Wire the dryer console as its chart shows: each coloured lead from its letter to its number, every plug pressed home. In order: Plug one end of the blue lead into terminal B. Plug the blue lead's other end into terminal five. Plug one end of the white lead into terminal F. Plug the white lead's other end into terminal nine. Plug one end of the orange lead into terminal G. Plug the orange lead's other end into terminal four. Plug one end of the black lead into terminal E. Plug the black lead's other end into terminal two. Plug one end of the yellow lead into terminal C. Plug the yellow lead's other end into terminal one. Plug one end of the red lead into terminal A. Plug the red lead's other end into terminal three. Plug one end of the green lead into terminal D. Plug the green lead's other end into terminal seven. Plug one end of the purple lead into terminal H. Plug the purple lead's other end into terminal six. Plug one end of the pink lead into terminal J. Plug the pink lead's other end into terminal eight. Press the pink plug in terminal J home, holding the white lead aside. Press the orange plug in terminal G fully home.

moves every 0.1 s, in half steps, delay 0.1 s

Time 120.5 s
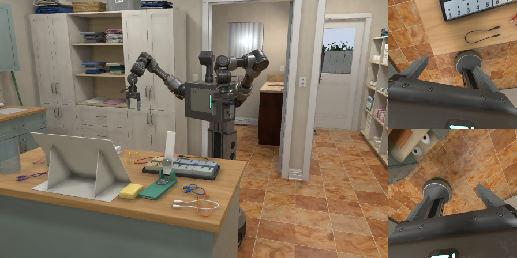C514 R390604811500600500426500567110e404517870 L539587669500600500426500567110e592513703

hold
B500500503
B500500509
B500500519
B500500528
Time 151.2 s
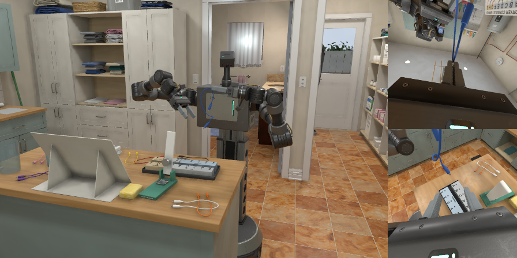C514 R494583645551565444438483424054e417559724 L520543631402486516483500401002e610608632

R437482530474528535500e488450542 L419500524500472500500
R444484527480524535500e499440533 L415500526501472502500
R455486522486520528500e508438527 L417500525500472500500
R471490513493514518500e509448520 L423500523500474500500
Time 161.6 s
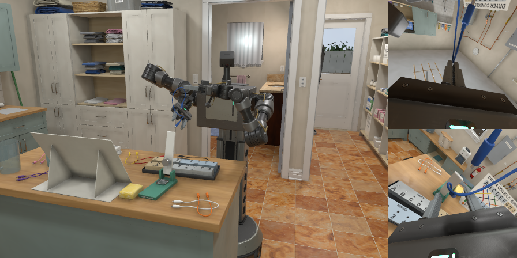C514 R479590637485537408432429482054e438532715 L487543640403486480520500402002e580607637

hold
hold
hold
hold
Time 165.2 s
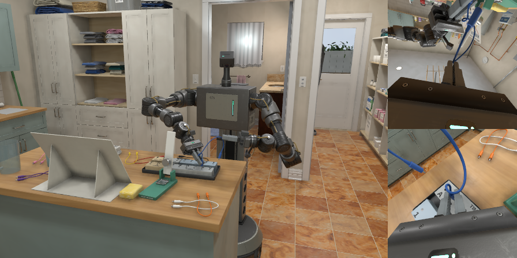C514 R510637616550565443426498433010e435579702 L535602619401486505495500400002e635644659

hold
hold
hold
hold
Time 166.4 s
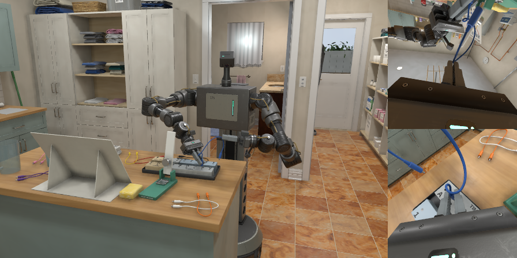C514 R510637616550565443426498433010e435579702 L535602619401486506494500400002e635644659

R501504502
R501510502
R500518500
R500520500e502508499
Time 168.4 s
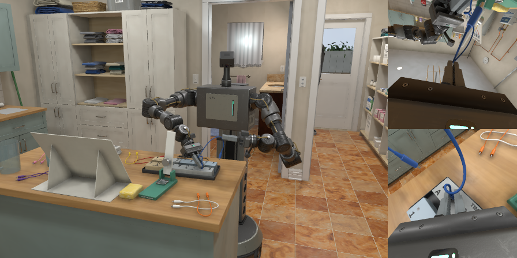C514 R510641616550565443426498433010e436581702 L534602619401486506494500400002e635644659

hold
hold
hold
hold
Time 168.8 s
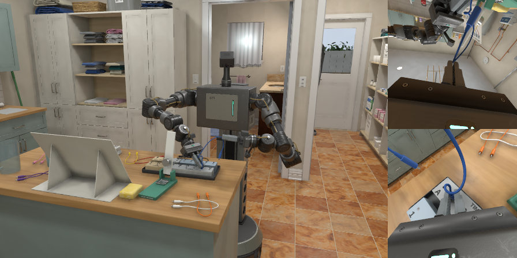C514 R510641616550565443426498433010e436581702 L534602619401486506494500400002e635644659

R501502502500500500512
hold
hold
hold
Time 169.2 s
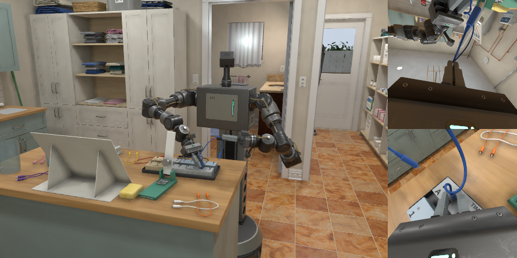C514 R511641616550565443426498433022e436581702 L535602619401486506494500400002e635644659

hold
R498498501 L498500501
R498494501
R497478503
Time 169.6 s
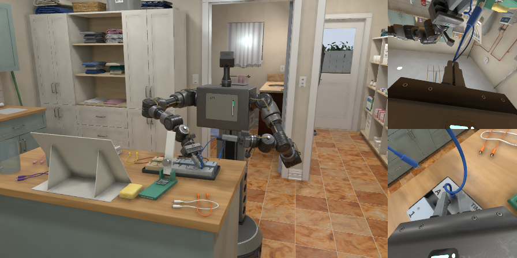C514 R510641616550565443426498433022e436581702 L534602619401486506494500400002e635644659

R496460506
R492434512
R491414519500498500500e486438513 L503498501
R505406522502490499500e493432509
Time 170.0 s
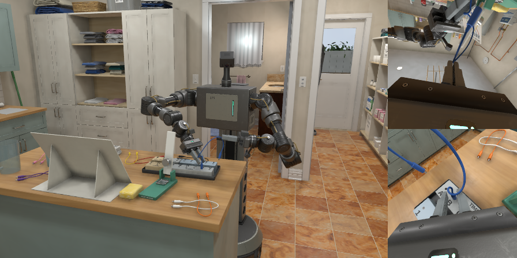C514 R509633618550565442425498433022e434577704 L534602619401486506494500400002e634644659

R527408523503480501500e507436501
R550426520503472501500e524446490 L500502500
R563444514504468500500
R552468508504474500500
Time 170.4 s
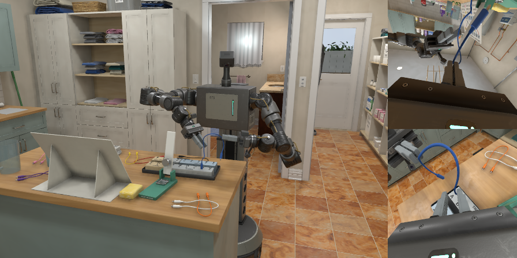C514 R514615622556566450434499425022e434563704 L534602620401486506494500400002e635644659

R532482503503484501500
R513494501500492500500
R503498501
hold
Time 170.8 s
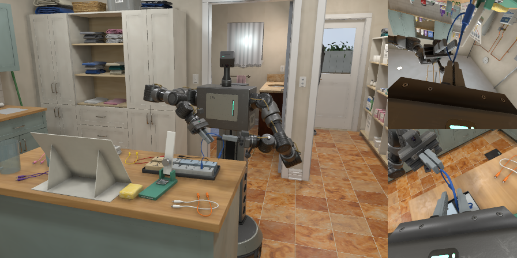C514 R522610623562567459445500416022e440560701 L535602619401486506494500400002e635644659

hold
hold
hold
hold
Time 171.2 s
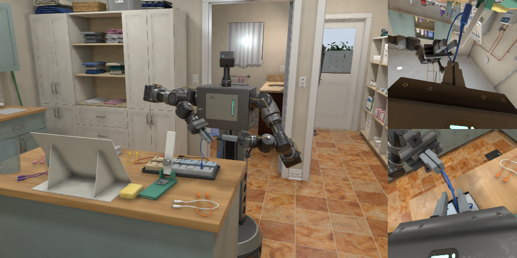C514 R522610623562567459445500416022e440560701 L535602619401486506494500400002e635644659

hold
hold
hold
hold
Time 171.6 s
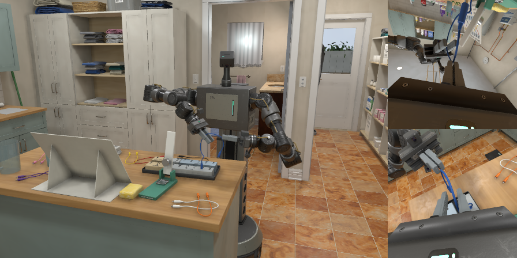C514 R522610623562567459445500416022e440560701 L535602619401486506494500400002e635644659

hold
hold
hold
hold
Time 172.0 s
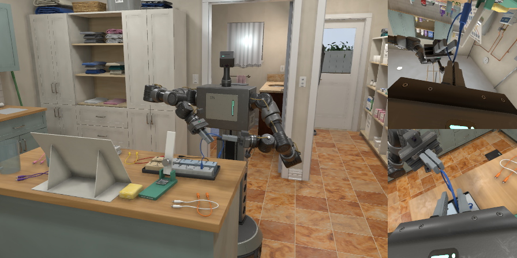C514 R522610623562567459445500416022e440560701 L535602619401486506494500400002e635644659

hold
hold
hold
hold
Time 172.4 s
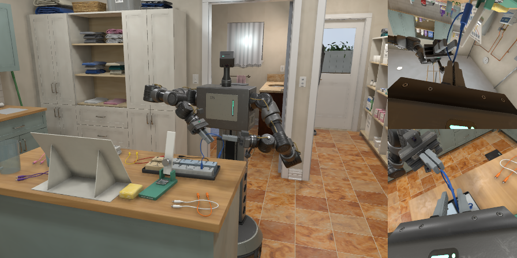C514 R522610623562567459445500416022e440560701 L535602619401486506494500400002e635644659

hold
hold
R504504500500504504513
R509514500498508510500
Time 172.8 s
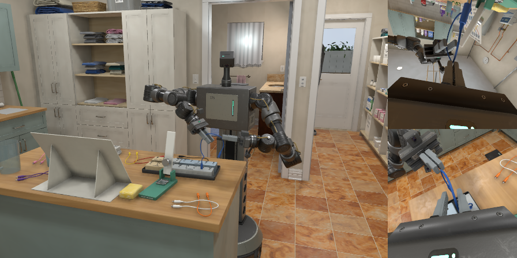C514 R522610623562567459445500416022e440560701 L535602619401486506494500400002e635644659

R520530500496512521500
R529542501496518530500
R537548499496522537500
R536552497501522537500
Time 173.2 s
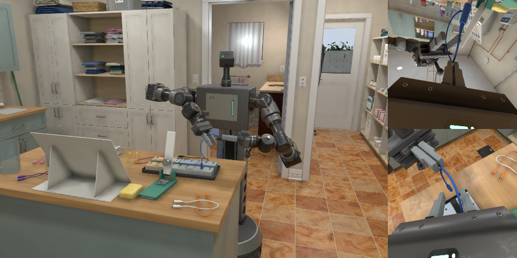C514 R525616623549573453439490421035e446557698 L534602619401486506494500400002e635644659

R533544490503516527500
R525536483504510518500
R515524485
R508512488
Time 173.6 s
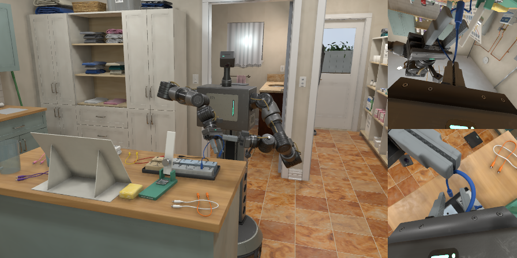C514 R532625621528581449433478429035e463555691 L535602619401486506494500400002e635644659

hold
hold
hold
hold
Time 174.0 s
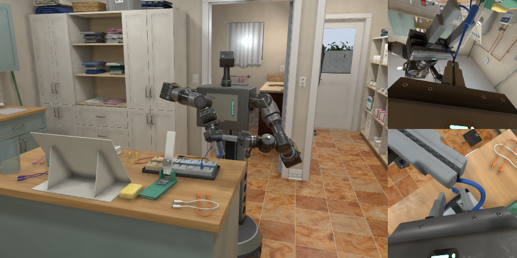C514 R533627620527582449433478429035e466556690 L535602619401486506494500400002e635644659

hold
hold
R499496503500502500500
R497490508499504498500
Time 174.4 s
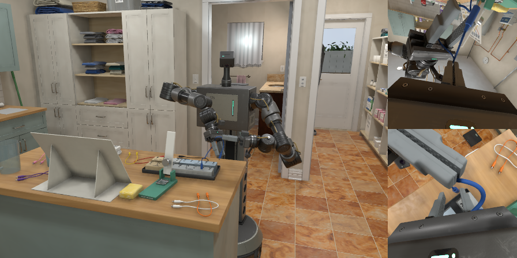C514 R533627620527582449433478429035e466556690 L535602619401486506494500400002e635644659

R489478520497510493500e473482514
R482466534496514486500
R475452548494518481500
R472440556494522476500
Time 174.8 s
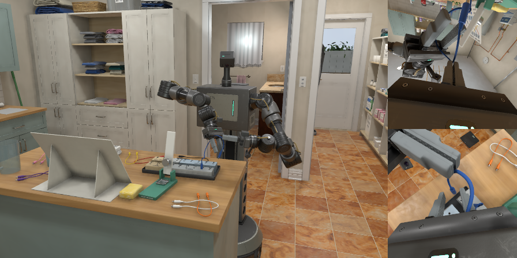C514 R531622623527579446428480434035e461553692 L535602619401486506494500400002e635644659

R468438557493524475500
R472440556495522474500
R476446550497518477500
R479456542496516482500e461476535
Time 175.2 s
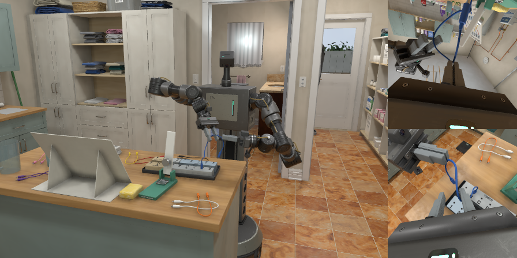C514 R525610635531571437415492448035e446549700 L535602619401486506494500400002e635644659

R488472527497510488500
R495486513499504494500
R499494503
hold
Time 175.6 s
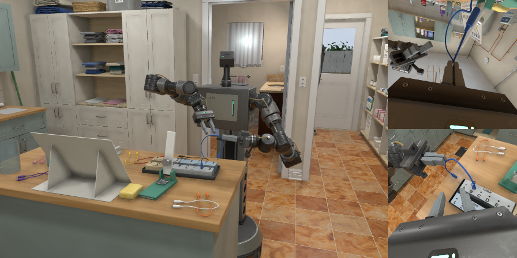C514 R522603641533567434411499455035e441546705 L535602620401486506494500400002e635644659

hold
hold
hold
hold
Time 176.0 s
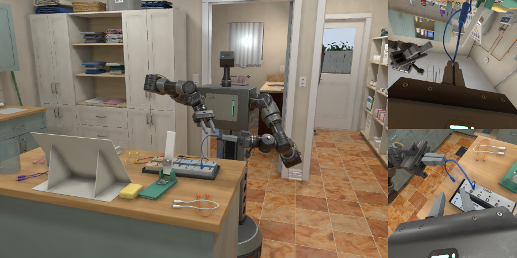C514 R522603641533567434411499455035e441546705 L535602619401486506494500400002e635644659

hold
hold
hold
hold
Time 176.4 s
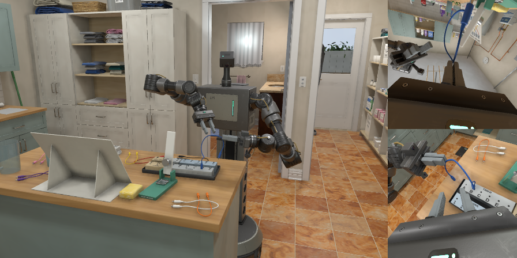C514 R522603641533567434411499455035e441546705 L535602619401486506494500400002e635644659

hold
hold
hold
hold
